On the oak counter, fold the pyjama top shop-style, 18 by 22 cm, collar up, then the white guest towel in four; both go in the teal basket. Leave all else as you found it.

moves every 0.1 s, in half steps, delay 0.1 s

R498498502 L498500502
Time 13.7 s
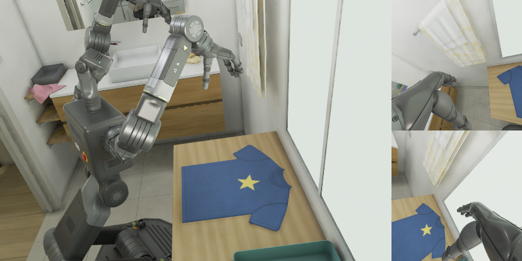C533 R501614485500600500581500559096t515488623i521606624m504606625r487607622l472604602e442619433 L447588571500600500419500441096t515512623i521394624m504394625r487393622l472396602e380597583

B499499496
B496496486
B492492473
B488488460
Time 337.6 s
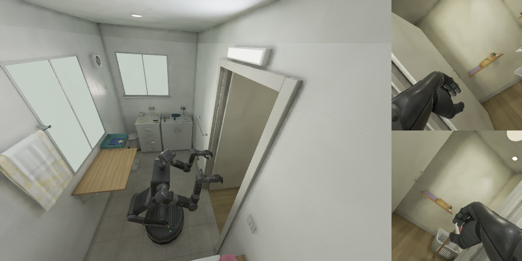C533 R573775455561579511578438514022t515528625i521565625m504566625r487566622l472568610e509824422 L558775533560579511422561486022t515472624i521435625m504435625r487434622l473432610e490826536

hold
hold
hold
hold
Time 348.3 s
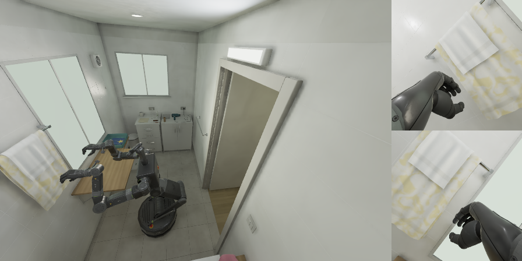C533 R251735485436575482428433480022t515528625i521565625m504566625r487566622l472568610e290784532 L273725408432571481568571520022t515472624i521435625m504435625r487434622l473432610e326779392

L436484507495504514500t502485496i500508498m500504499e498508504
L426480507495504518500t500499500i500501500m500501500e504502490
L420480507495502520500t500494498i500505498m500503499e502500496
L418478507495504520500t499505502i500499501m500501501e498502508
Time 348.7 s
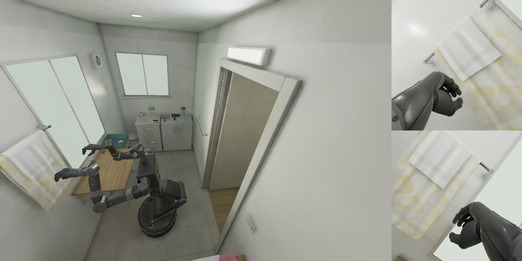C533 R251735485436575482428433480022t515528625i521565625m504566625r487566622l472568610e290784532 L260722409426564480562577516006t516461622i521441625m504438625r487439621l473437610e325780392

L418478509495504520500t500499500i500501500m500501500e496500512
L422480509495504520500t501493498i500504499m500502499e498492502
L432482507495502518500t500503501i500499500m500501500e500490500
L446486504497502516500i500497501m500500501e500488498
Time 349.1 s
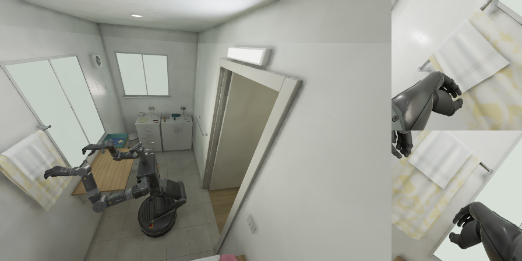C533 R251735485436575482428433480022t515528625i521565625m504566625r487566622l472568610e290784532 L243717411418553480552585512005t516461623i521443624m504440625r487439621l473437610e325779394

L470488503498502510500m500499501
hold
hold
L504498500
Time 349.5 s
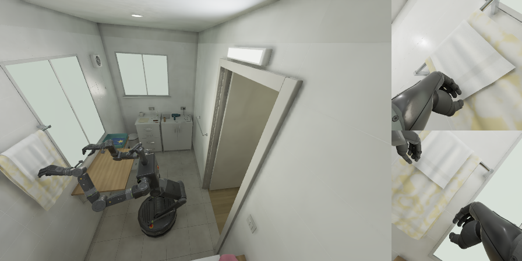C533 R251735485436575482428433480022t515528625i521565625m504566625r487566622l472568610e290784532 L234715411414547480546588510011t515466624i521440625m504440625r487439621l473437610e325776393

hold
hold
L502498500
L498498500
L494498498
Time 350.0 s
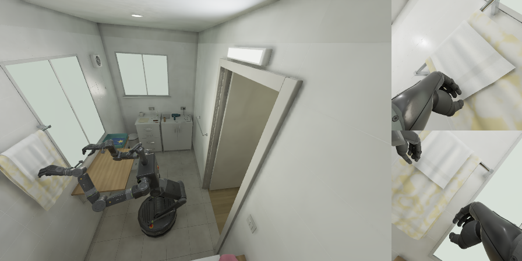C533 R251735485436575482428433480022t515528625i521565625m504566625r487566622l472568610e290784532 L235715411414547480546588510011t515466624i521440625m504440625r487439621l473437610e325777393

L492496498
L490496498
L490496500
L492498500
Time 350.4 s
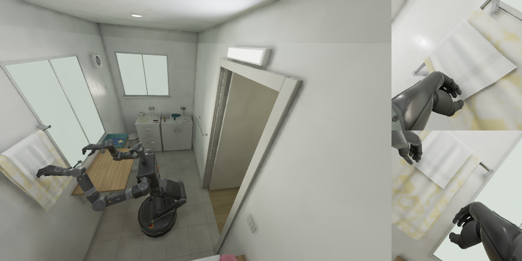C533 R251735485436575482428433480022t515528625i521565625m504566625r487566622l472568610e290784532 L232715411414547480546588510011t515466624i521440625m504440625r487439621l473437610e325776394

L492498498
L492498498e502492496
L492498498e504490492
L492498496e504490492
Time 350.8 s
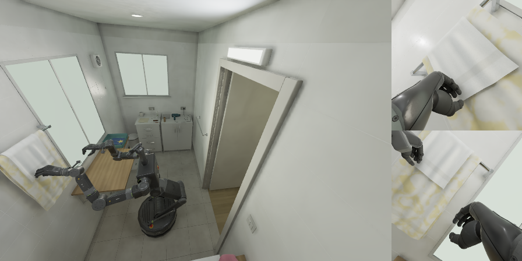C533 R251735485436575482428433480022t515528625i521565625m504566625r487566622l472568610e290784532 L230715410414547480546588510011t515466624i521440625m504440625r487439621l473437610e324775394

L490496498502500502500e502494498
L490496498e500492500
L490498500
L492498498
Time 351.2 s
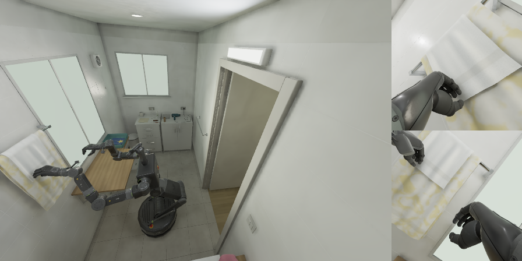C533 R251735485436575482428433480022t515528625i521565625m504566625r487566622l472568610e290784532 L227715410414547481546588511011t515466624i521440625m504440625r487439621l473437610e325773393

L492498500
L492496498
L492496498
L494498498
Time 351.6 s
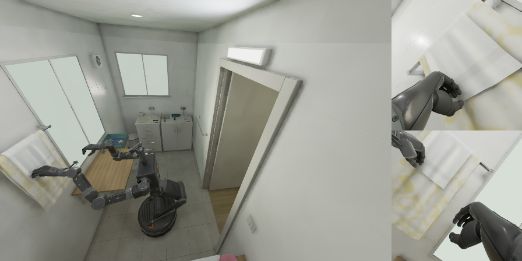C533 R251735485436575482428433480022t515528625i521565625m504566625r487566622l472568610e290784532 L225715409414547481546588511011t515466624i521440625m504440625r487439621l473437610e324772394

hold
hold
hold
hold
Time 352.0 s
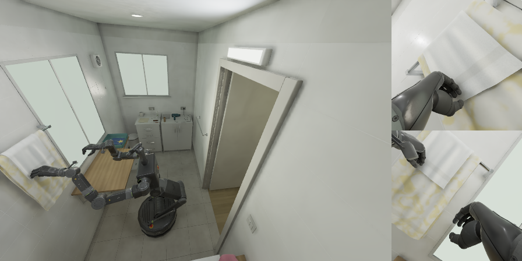C533 R251735485436575482428433480022t515528625i521565625m504566625r487566622l472568610e290784532 L224715409414547481545588511011t515466624i521440625m504440625r487439621l473437610e324772395

hold
hold
hold
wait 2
R500488500498500508500t500498500i500501500m500501500r500501500l500501500 L512496502500500504500t500502500i500499500m500499500r500499500l500499500
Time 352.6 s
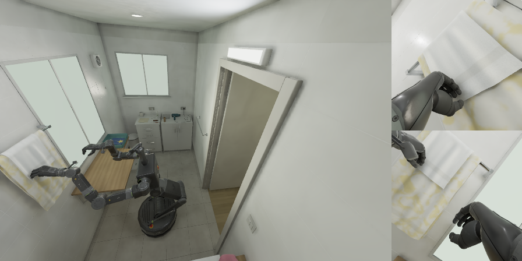C533 R251735485436575482428433480022t515528625i521565625m504566625r487566622l472568610e290784532 L224715409414547481545588511011t515466624i521440625m504440625r487439621l473437610e324772395

R496478498493498514500t500497500i500502500m500502500r500502500l500502500 L520494507498502508500t500503500i500498500m500498500r500498500l500498500
R494472498491496518500i500502500r500503500 L526492509498502510500t500505500i500495500m500496500r500496500l500495500
R494470496491496522500i500502500m500502500l500502500 L526492509498502512500t500502500i500498500m500498500r500498500l500498500
R492468496489498526500t500498500i500503500m500503500r500502500l500502500 L528492509497502514500t500504500i500495500m500495500r500495500l500495500
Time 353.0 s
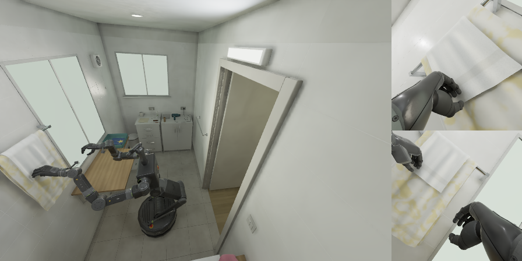C533 R250731484431569478434427481026t515526625i521567625m504567625r487568622l472570610e290785533 L227715410412543481542590510017t515469624i521438625m504438625r487437621l473435610e325774393

R492468494489498526500i500502500m500502500 L530492511497502514500t500502500i500498500m500498500r500498500l500498500
R492468492489496528500t500497500i500503500m500503500r500503500l500503500 L532492511497502516500t500505500i500495500m500495500r500495500l500495500
R492468490489494530500r500502500 L532492511497504520500t500502500i500498500m500498500r500498500l500498500
R492468488487494532500t500497500i500503500m500503500r500503500l500503500 L532492511497504522500t500505500i500496500m500495500r500496500l500496500
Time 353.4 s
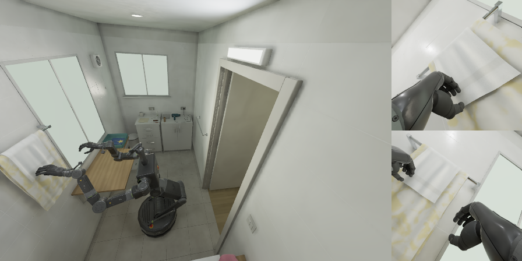C533 R247724483420553472449415486031t515524625i521570625m504570626r487570622l472572610e290789534 L232713412407533481532594508024t515473624i521433625m504433625r487433622l473431610e326780391

R493468486487494534500 L532492511495504522500t500502500i500498500m500498500r500498500l500498500
R495472484487492536500t500497500i500502500m500502500r500503500l500502500 L532492513495506522500t500504500i500496500m500496500r500496500l500496500
R495476484487492536500 L530492511495506524500t500502500i500498500m500498500r500498500l500498500
R495478482489492536500t500497500i500503500m500503500r500503500l500503500 L530492511495506526500t500504500i500496500m500496500r500496500l500496499e508536498
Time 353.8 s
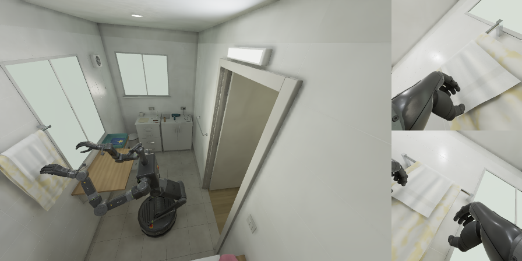C533 R245717479412530464470405492037t515521625i521573625m504573626r487574622l472575610e292796534 L238711414403517484517598504032t515477624i521429625m504429625r487429622l473427610e327787390

R495478480489492536500i500502500m500502500r500501500 L528492511493506528500t500502500i500498500m500498500r500498500l500498499e508538500
R497478476489492538500t501497500i500503500m500503500r500502500l501503500 L528490511493506530500t500504500i500496500m500497500r500497500l500496500e506542508
R497480474489492538500e511530486 L526492511493508530500i500498500l500498500
R497482472489492538500t500497500i500503500m500503500r500503500l500503500e510522488 L526492511491508530500t500504500i500497500m500497500r500497500l500497500
